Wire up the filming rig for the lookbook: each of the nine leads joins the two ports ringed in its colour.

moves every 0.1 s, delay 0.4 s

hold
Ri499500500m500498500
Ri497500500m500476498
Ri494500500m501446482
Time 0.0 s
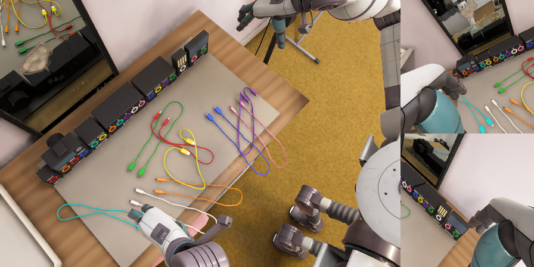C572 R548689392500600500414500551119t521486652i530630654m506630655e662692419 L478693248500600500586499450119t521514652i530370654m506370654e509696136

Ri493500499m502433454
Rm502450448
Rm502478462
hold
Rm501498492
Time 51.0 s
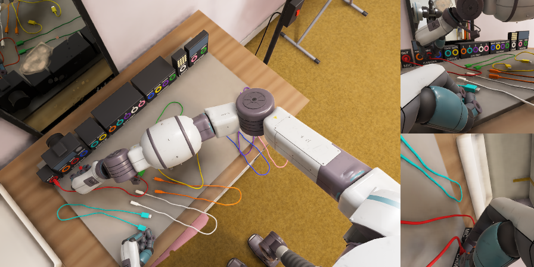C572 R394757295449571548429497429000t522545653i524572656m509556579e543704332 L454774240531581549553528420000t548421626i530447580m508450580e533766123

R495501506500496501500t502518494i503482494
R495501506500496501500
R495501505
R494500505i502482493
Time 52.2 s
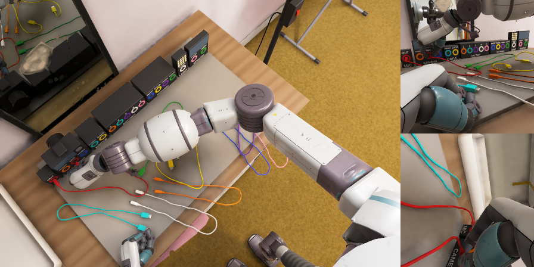C572 R391756300445570546434497425000t523546653i525571655m509556579e541699333 L454774239531582549553528420000t548421626i530447580m508450580e534766123

R495503507t504531487i506470487
R494503507t504534485i506467484
R494504507t504536483i504463481
R494504508
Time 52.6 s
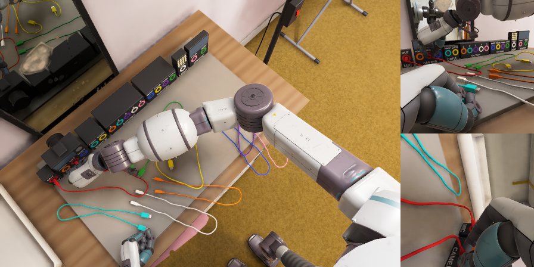C572 R390756301445570545434497425000t523546653i525571655m509556579e540698333 L454774239531582549553528420000t548421626i530447580m508450580e533766123

R495504508501500500500i507464482
Rt503535484i508463482
Lm500501501
hold
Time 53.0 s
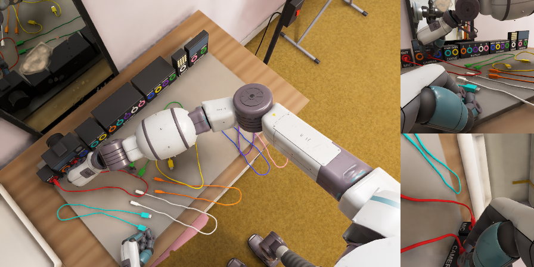C572 R389756301445570545434497425000t523547653i524571655m509556579e540697333 L454774239531582549553528420000t548421626i530447580m508450580e533766123

R495503507t502527489i506471488
R496502504t501509497i502490497
R498501502t500499500i500500499
Ri500501500
R499501501t500499500 Lm499501501
R502497497
R506492493t500497500i500501499
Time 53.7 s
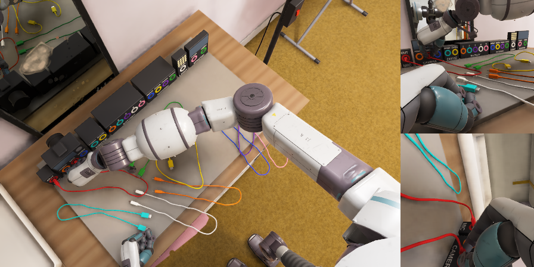C572 R389756301445570545434497424000t524546653i524572656m509556579e540697333 L454774239531582549553528420000t548421626i530447580m508450580e533766123

R509487490t499493500i499505499m500498503
R512482488t498494500m500499505
R516475487498498498500m500499509e508483513
R520470488497495495500t499498500i500501500m500500506e509472517
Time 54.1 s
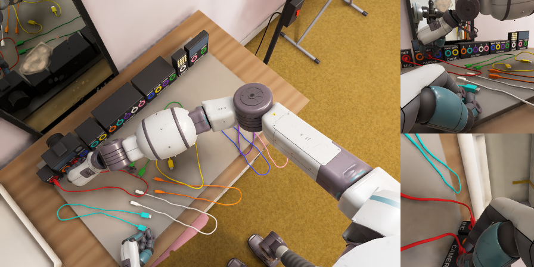C572 R390755301445570546434497425000t524545653i524574656m509556579e541697334 L454774240531582549553528420000t548421626i530447580m507450580e534766123

R521469497495492492500t499499500m500500503e511470518
R521472504493488490500m500500503e512478515
R521474509492485489500e513491512
R524481510493480489500m500500503e513506506 Lm500501501
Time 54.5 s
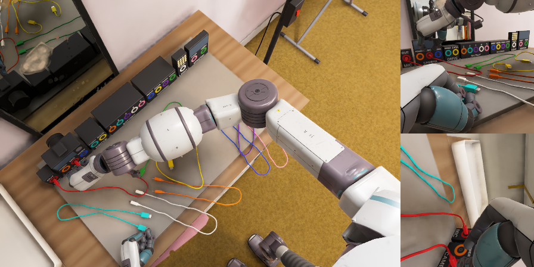C572 R396745296445571544436497423008t522539653i523579655m509555586e545692339 L454774240531582549554528420000t548421626i530447580m507450580e534766123

R527489510495475491500m500500503e512512503
R527494510497472495500e511511502
R526499509498472497500m500500502
R523502509499472500500 Lm500501502
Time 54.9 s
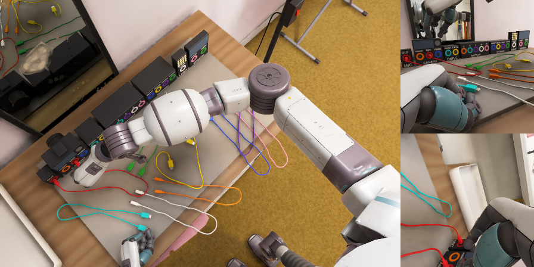C572 R407733296449581527451498413008t522538653i523579655m509555589e551688344 L454774240531582549554528420000t548421626i530447580m507450580e534766123

R520504509499471504500m500500501
R519510509499471506500
R518516509498472506500e499512495
R516524509497472507500e496514492
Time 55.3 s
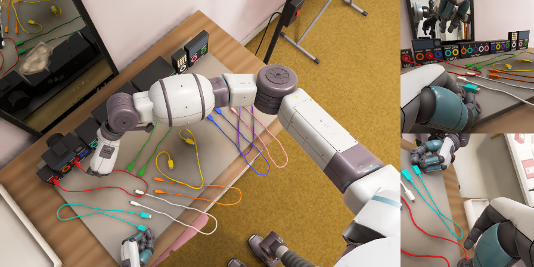C572 R419731299447585503489497401008t521538653i523579655m509554592e555692345 L454774240531582549553528420000t548421626i530447580m508450580e534766123

R515532508495473508500e492517489
R513537507494474508500
R511537507495475508500
R509533506496479507500
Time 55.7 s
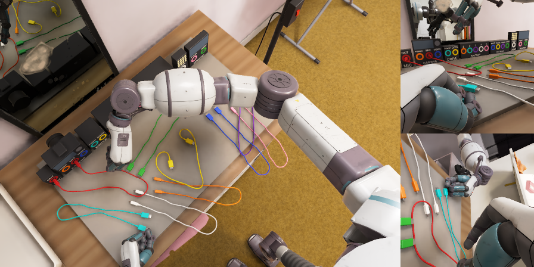C572 R428735301443579478531496405008t521538653i523579655m509554593e556699342 L454774239531582549553528420000t548421626i530447580m508450580e533766123

R507527504497483505500
R505519503498488503500
R502513502498492502500
R500507501
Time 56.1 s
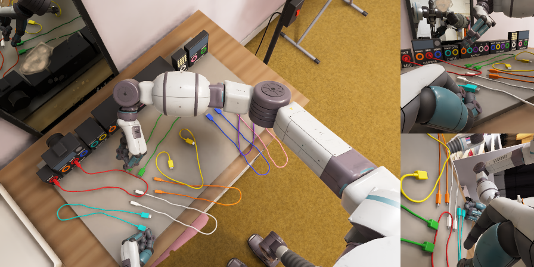C572 R434749303446569451565496424008t521538653i523579655m509554593e551706336 L454774240531582549553528420000t548421626i530447580m508450580e533766123

R499503500
hold
hold
R498505502501501500500t500497500i500502500
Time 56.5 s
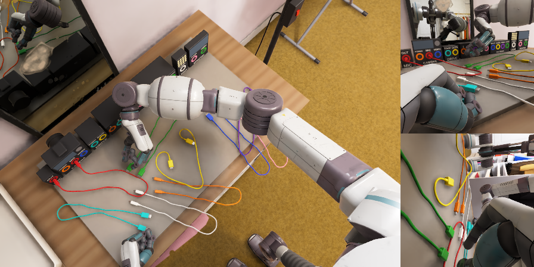C572 R437755304452564440576497435008t521538653i523579655m509554593e547707333 L454774240531582549553528420000t548421626i530447580m508450580e533766123

R497510504501502500500i500503500e499499501
R497515503t500497500
R497517501
R498517498
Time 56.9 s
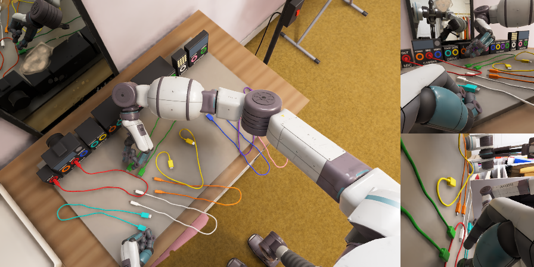C572 R437756304452564440576497435008t521538653i523579655m509554593e547707333 L454774240531582549553528420000t548421626i530447580m508450580e533766123

R497515497
R497512497
R498509498
R498505500
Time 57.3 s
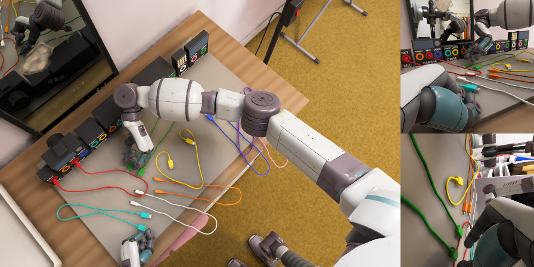C572 R436762305451564441575497434013t521535653i523582655m509554593e546709332 L454774240531582549553528420000t548421626i530447580m508450580e533766123

Lm500500502
hold
hold
Rt500503500i500497500
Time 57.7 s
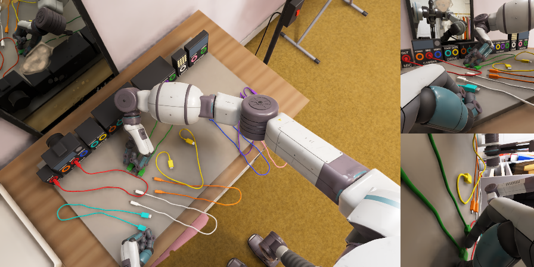C572 R436765304451564441575497434013t521534653i523582655m509554593e545710330 L454774239531582549553528420000t548421626i530447580m508450580e533766123

Rt500505500i500495500
hold
R498503500t501505500i501494500 Lm500501501
Rt500504500i501493499
Rt500504500i501492499
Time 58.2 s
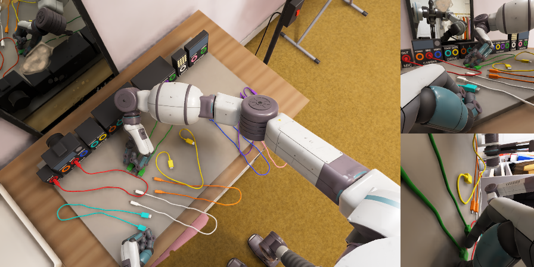C572 R436765304451564441575497434011t521536653i523581655m509554593e545710330 L454774239531581549553528420000t548421626i530447580m508450580e533766123

Rt500504500i501491499 Lm500502501
Rt500499500
Rt501507498i502489497m500500499
Rt501516495i503481493m500499496
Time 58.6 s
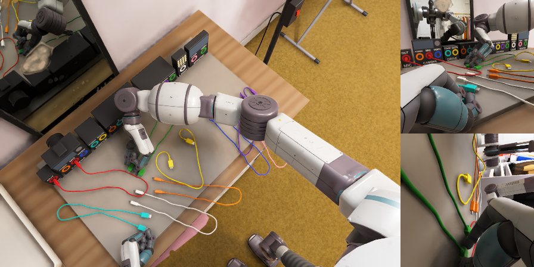C572 R436765304451564441575497434005t521541653i523579656m509554593e545710330 L454774239531581549553528420000t548421626i530447580m508450580e533766123

Rt503523492i505474490
Rt502521492m500500496
Ri505473490m500500496
Rm500500496
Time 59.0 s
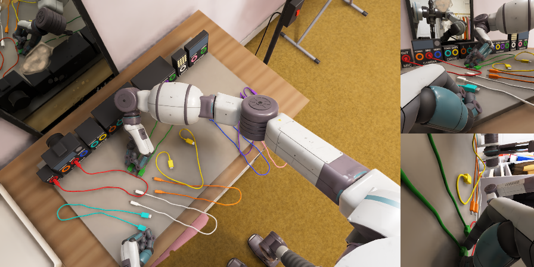C572 R436765304451564441575497434002t522544653i523577656m509554592e545710330 L454774239531581549553528420000t548421626i530447580m508450580e533766123

Rt502519493m500500496
Rm500500496
hold
Rm500500496
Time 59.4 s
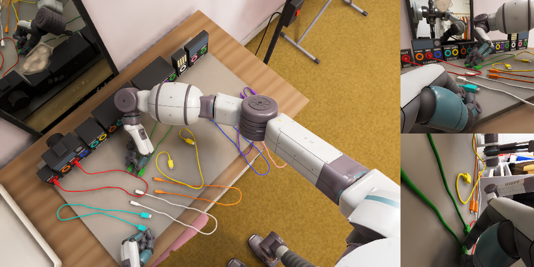C572 R436765303451564441575497434000t522546652i524577656m509554586e545710330 L454774239531582549553528420000t548421626i530447580m508450580e533766123

hold
hold
Rm500501498
hold
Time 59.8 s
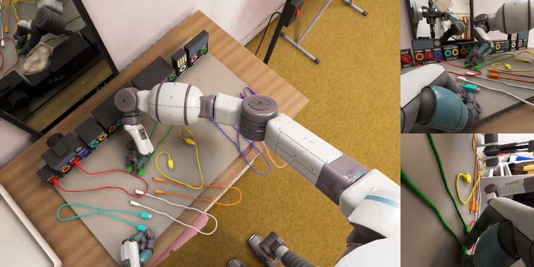C572 R436765303451564441575497434000t522545652i524577656m509554582e545710330 L454774239531582549553528420000t548421626i530447580m508450580e533766123

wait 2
R500503503
R502500507
R504496510
R505491511 Lm499501502
R503484509t503513496i502480493m500501499e505491509
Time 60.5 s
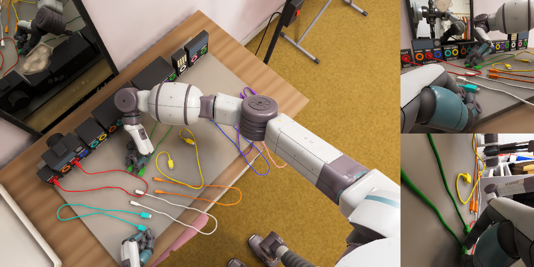C572 R436765303451564441575497434000t522545652i524577656m509555579e546710330 L454774239531582549553528420000t548421626i530447580m508450580e533766123

R501478505t502507498i500487496e504489509
R499478501e503491507
R499484499e501494504
R499491500m500500501e500497503
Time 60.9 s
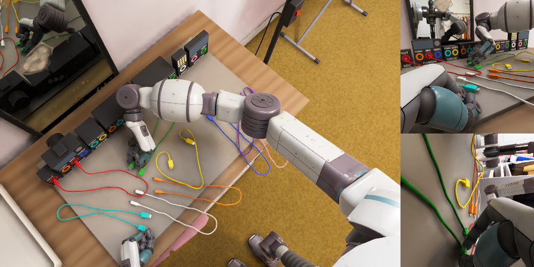C572 R438762307451564442575497434001t522545652i525577656m509555579e548708333 L454774240531582549553528420000t548421626i530447580m508451580e533766123

hold
R499501500
hold
Lm500500502
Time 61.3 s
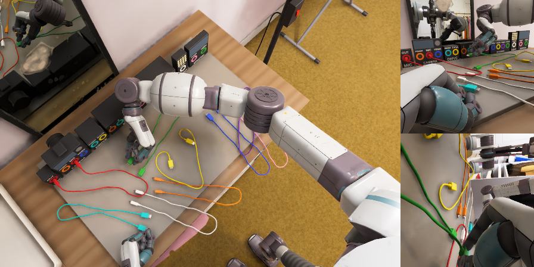C572 R438753308451565442575498434003t523543653i523576655m509556578e549705336 L454774240531582549554528420000t548421626i530447580m507450580e534766123

R499502500
R501500503500501499500
R505497507500503499500
R513494515500508500500
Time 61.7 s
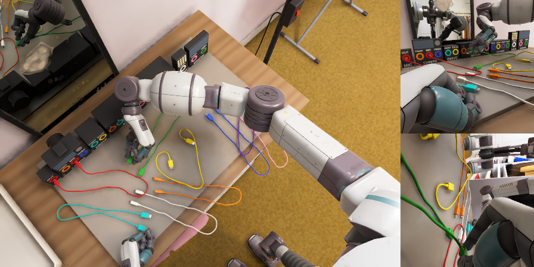C572 R438753308451564442575498434003t523543653i523576655m509556579e549705336 L454774240531582549554528420000t548421626i530447580m507450580e533766123

R521493524499512501500
R530490534499516500500t500512497i502485496e557503525
R537488541499520500500t501514496i503483495e567500527
R541487545500522500500t501517495i503481494e574499524 Lm500501502
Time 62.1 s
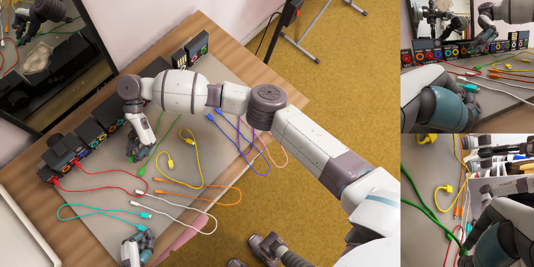C572 R441751311448565445571497430003t523543653i523576655m509556579e555706339 L454774239531581549553528420000t548421626i530447580m508450580e534766123

R542490547500523500500t502519493i504479492e575499518
R542494547499523501500t502521493i504476491e573498513
R542497547499523501500t502522492e571496508
R542500548499523501500e567494504
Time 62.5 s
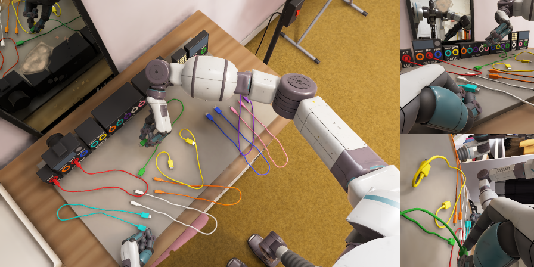C572 R456746328434565462549498413002t522543653i524576656m509556579e582706349 L454774239531581549554528420000t548421626i530447580m508450580e534766123

R541500548499523500500t501518494i503479493e564492500
R541501547500523500500t501516495i503481494e561490498
R540501547500523500500t500509497i502488496m500500499e558488496
R540501547500524501500t500510497i502487496e554486494
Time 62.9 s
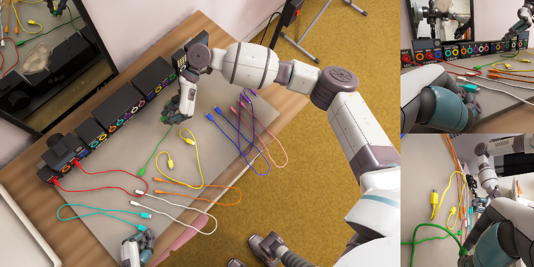C572 R474744349425564487515498401002t522544653i524575655m509556579e613704353 L454774239531581549553528420000t548421626i530447580m508450580e534766123

R539501547500524501500t500509497i502488496e550484492 Lm500502502
R539503548500523500500t501511497i502487496e545483491
R539505547500523500500t501514496i502485495m500500501e541483491
R539507547500524500500t502516495i503483494e537483491
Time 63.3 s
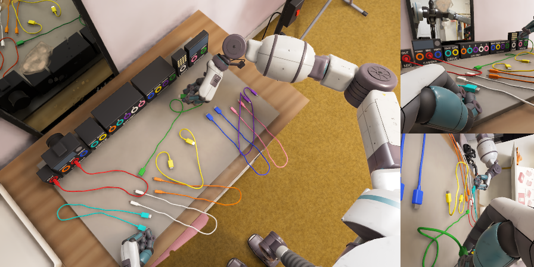C572 R492744371425565513480497402003t522543653i524575655m509556578e638699351 L454774239531581549553528420000t548421626i530447580m508450580e533766123

R538507547501523500500t501519494i503481493e533483491
R528509543501520500500t502521493i504478492e520489494 Lm500501502
R513513537500515500500t502523492i504476491e504499498
R498516530500508500500e490508502
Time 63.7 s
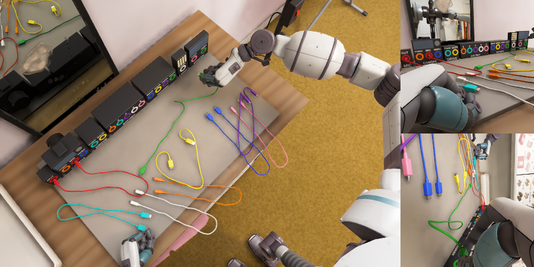C572 R510745392434565538447497415002t522543653i524575655m509556578e656691347 L454774240531582549553528420000t548421626i530447580m508451580e533766123

R487518523
R484518515
R488515509
R493509505501501500500t502519494i504480493 Lm500500502
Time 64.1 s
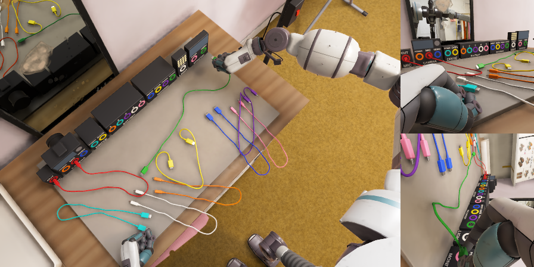C572 R518750410444564552430497429002t522543653i524575655m509556579e659690346 L454774239531582549553528420000t548421626i530447580m508451580e533766123

R496504501t501512496i502487496m500500499
Rt501510497i502489497
R499501500
hold
